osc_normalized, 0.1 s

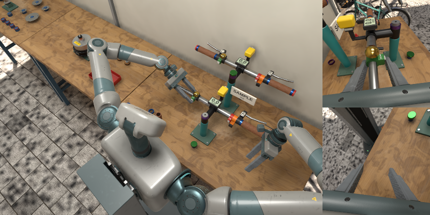R 412 -249 172, -47 18 -86, 83 43 -36, 71. L 516 183 163, 9 -84 -53, -99 -12 1, 50. Base. Camera -109 -373 1279, 34 47 -82, 73 -68 -9

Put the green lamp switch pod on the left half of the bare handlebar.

[0.001, -0.004, -0.001, 0.000, 0.000, 0.000, -0.11, -0.004, 0.049, 0.000, 0.000, 0.000, 0.000, 0.37, 0.000, -0.002, -0.002]
